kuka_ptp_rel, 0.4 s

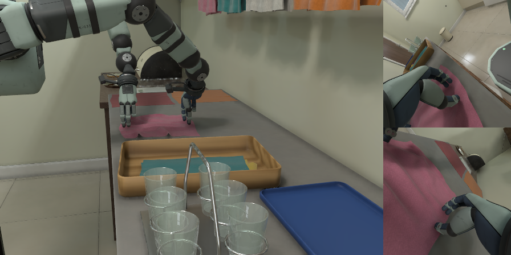R joints 107 3 32 71 -6 -31 -75, 554 29 19, 1 0 -100, 11 99 0, 30, tips 12 18 104, 20 61 106, 5 60 105, -8 34 56. L joints 126 16 20 123 -12 -9 -95, 356 53 20, 0 -1 -100, 11 99 -1, 30, tips 13 -18 104, 20 -61 105, 5 -60 105, -8 -34 56. Torso joints 675. Base. Camera 236 -1071 342, 28 92 -29, 96 -29 0

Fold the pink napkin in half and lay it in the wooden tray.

R: PTP_REL {A1 -0.31, A2 -0.16, A3 -0.06, A4 -0.32, A5 0.03, A6 -0.07, A7 0.03}
R: GRIP(29.9)
L: PTP_REL {A1 -0.55, A2 -0.11, A3 -0.02, A4 -0.32, A5 -0.09, A6 0.10, A7 -0.16}
L: GRIP(29.7)
